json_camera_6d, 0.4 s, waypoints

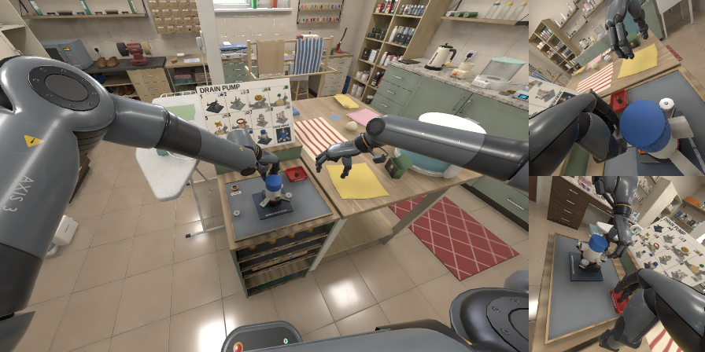R 248 -17 654, -1 70 72, -89 -33 31, 70, tips 16 3 124, 27 90 125, 6 90 125, -13 40 67. L 18 1 697, 0 70 71, -75 47 -46, 16, tips 17 -30 123, 25 -63 125, 6 -61 124, -13 -42 57. Base. Head -6 46. Camera 619, 0 -70 -71
{"right": {"position": [0.248, -0.017, 0.654], "rotation": [-0.449, 0.639, -0.625, -0.894, -0.327, 0.308], "gripper": 0.070, "thumb": [0.016, 0.003, 0.124], "index": [0.027, 0.090, 0.125], "middle": [0.006, 0.090, 0.125], "ring": [-0.013, 0.040, 0.067]}, "left": {"position": [0.018, 0.001, 0.697], "rotation": [0.662, 0.535, -0.525, -0.750, 0.471, -0.465], "gripper": 0.016, "thumb": [0.017, -0.030, 0.123], "index": [0.025, -0.063, 0.125], "middle": [0.006, -0.061, 0.124], "ring": [-0.013, -0.042, 0.057]}, "base": [0.000, 0.000, 0.000], "head": [-0.111, 0.794]}

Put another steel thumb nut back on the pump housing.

{"right": {"position": [0.248, -0.017, 0.654], "rotation": [-0.449, 0.639, -0.625, -0.894, -0.327, 0.308], "gripper": 0.070, "thumb": [0.017, 0.004, 0.124], "index": [0.028, 0.090, 0.125], "middle": [0.006, 0.090, 0.125], "ring": [-0.013, 0.040, 0.067]}, "left": {"position": [0.019, 0.004, 0.701], "rotation": [0.662, 0.535, -0.525, -0.749, 0.471, -0.465], "gripper": 0.001, "thumb": [0.018, -0.040, 0.120], "index": [0.024, -0.056, 0.123], "middle": [0.006, -0.057, 0.123], "ring": [-0.013, -0.041, 0.058]}, "base": [0.000, 0.000, 0.000], "head": [-0.113, 0.794]}
